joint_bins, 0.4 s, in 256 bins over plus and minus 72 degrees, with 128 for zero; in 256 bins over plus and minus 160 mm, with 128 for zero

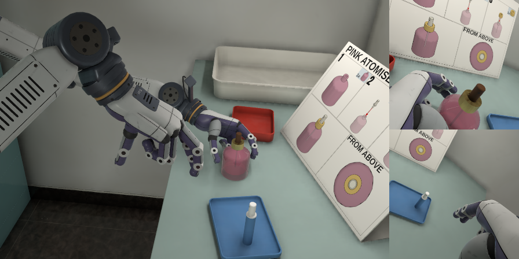R joints 77 31 -61 95 -131 92 -128, 638 -127 1042, 0 0 -100, 100 0 0, 96, tips 15 -12 123, 24 105 124, 6 106 125, -10 40 66, -22 39 60. L joints 44 27 -39 58 76 -23 37, 775 178 850, 34 -82 -47, -92 -38 0, 79, tips 15 0 124, 24 -94 125, 6 -94 125, -10 -40 67, -21 -39 60. Torso joints 668. Camera 729 -658 1449, -6 84 -54, 100 9 4

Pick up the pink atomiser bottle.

128 128 128 128 128 128 128 255 128 128 128 128 128 128 128 128 128 128 128 128 128 128 128 128 127 128 127 128 128 127 196 128 123 128 128 133 128 127 132 128 128 128 127 128 128 128 128
